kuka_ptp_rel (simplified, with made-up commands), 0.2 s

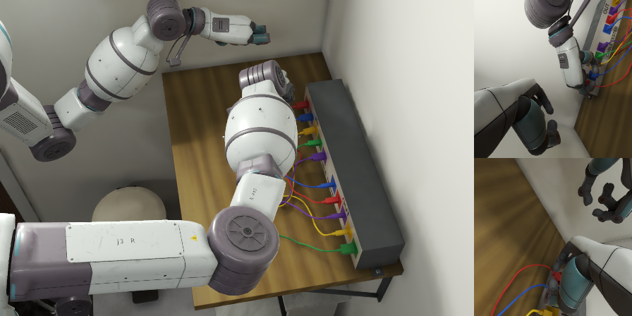R joints 88 4 -93 80 48 -48 -8, 723 297 67, 49 -12 -87, 9 99 -9, 10, tips 25 36 133, 26 79 136, 9 54 91. L joints 19 17 20 125 24 -64 -43, 652 446 178, 56 42 -72, -81 45 -36, 5, tips 24 -40 133, 27 -77 135, 9 -54 93. Torso joints 533. Base. Camera 418 -640 1205, 10 58 -81, 98 -18 -1

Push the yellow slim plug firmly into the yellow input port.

R: PTP_REL {A1 -5.48, A2 6.48, A3 3.28, A4 9.69, A5 -18.84, A6 0.39, A7 13.14}
R: GRIP(9.6)
R: SET_thumb({thumb_x -0.5, thumb_y 1.7, thumb_z -0.1})
L: PTP_REL {A1 -0.03, A2 0.10, A3 0.16, A4 -0.20, A5 0.28, A6 0.14, A7 -0.08}
